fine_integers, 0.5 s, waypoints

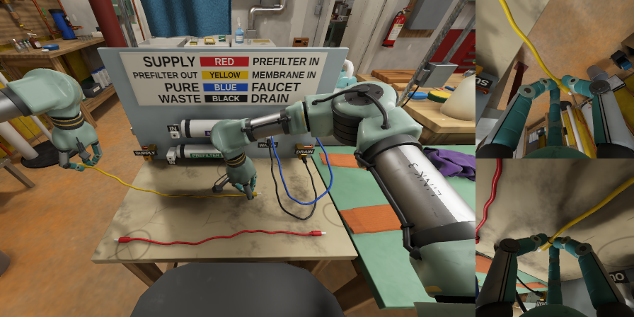R 493 -35 43, 4 -27 -96, 97 23 -3, 6, tips 0 -22 146, 5 2 146, -6 2 147. L 517 461 150, 6 27 -96, -95 30 3, 6, tips 0 21 146, 5 -1 146, -6 -3 148. Base. Head 0 41. Camera 111 2 527, 75 0 -66, 0 -100 0
49315,-3546,4328,18133,22963,-2856,633,0,-2182,14604,501,190,14611,-586,234,14732,51698,46112,15000,-17233,23534,2761,588,0,2147,14586,462,-137,14635,-583,-296,14771,0,0,0,-13,7198

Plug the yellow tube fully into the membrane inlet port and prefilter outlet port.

49248,-3524,6081,18136,22962,-2884,1228,0,-737,13942,-1489,-888,13223,1508,-875,13190,51651,46120,15023,-17237,23539,2756,1324,0,686,13885,-1581,841,13194,1674,901,13133,-12,4,2,-2,7197
